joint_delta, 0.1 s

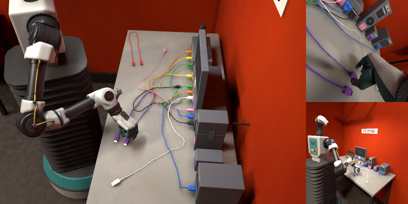R joints -35 41 128 -7 -80 61, 257 -428 32, -16 -21 -97, 80 -60 0, 19, tips 15 23 124, 15 71 125, 6 43 74, -10 40 66, -21 39 60. Torso joints 366. Base. Camera 132 -1192 1089, 21 65 -73, 95 -31 0

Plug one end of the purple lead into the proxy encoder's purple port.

R499479476484526491499t500500500i500499500m500500500r500500500l500500500 B500500500
